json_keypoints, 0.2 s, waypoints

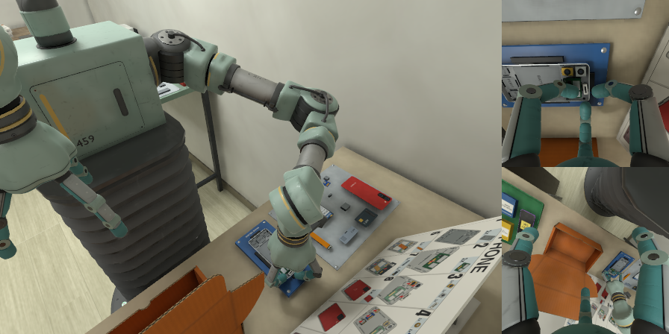R 312 -120 299, 0 0 -100, 0 100 0, 142, tips 0 -82 147, 71 41 147, -71 41 147. L 499 162 16, 0 0 -100, 88 48 0, 22, tips 0 19 133, 16 -10 133, -16 -9 133. Base. Camera 684 -86 608, -57 48 -66, 67 75 -4
{"right": {"points": [312.6, -120.2, 418.6, 312.3, -201.3, 298.6, 312.3, -39.2, 298.5], "thumb": [0.0, -81.8, 146.7], "index": [70.7, 40.8, 146.7], "middle": [-70.7, 40.8, 146.7]}, "left": {"points": [498.7, 161.4, 135.6, 517.2, 172.0, 15.6, 480.3, 151.8, 15.6], "thumb": [0.0, 19.4, 133.1], "index": [16.4, -9.7, 132.9], "middle": [-16.3, -9.2, 132.7]}, "base": [0.0, 0.0, 0.000]}

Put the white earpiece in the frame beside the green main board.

{"right": {"points": [312.6, -120.2, 418.6, 312.4, -201.2, 298.6, 312.4, -39.1, 298.6]}, "left": {"points": [498.8, 161.6, 151.5, 536.4, 182.6, 31.6, 461.2, 141.5, 31.5], "thumb": [0.0, 39.3, 141.1], "index": [36.7, -20.9, 143.4], "middle": [-40.1, -22.9, 143.1]}, "base": [-0.3, 0.3, 0.000]}
